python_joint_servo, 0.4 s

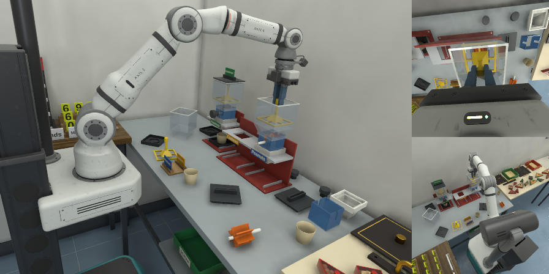R joints 17 36 63 0 81 -13, 667 -188 335, 0 0 -100, -7 -100 0, 16. Torso joints 454. Base. Camera -147 -845 585, 56 74 -38, 82 -57 7
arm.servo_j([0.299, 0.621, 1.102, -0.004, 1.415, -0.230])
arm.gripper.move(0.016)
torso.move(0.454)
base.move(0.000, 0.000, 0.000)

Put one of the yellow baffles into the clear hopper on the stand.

arm.servo_j([0.300, 0.624, 1.145, -0.004, 1.368, -0.231])
arm.gripper.move(0.002)
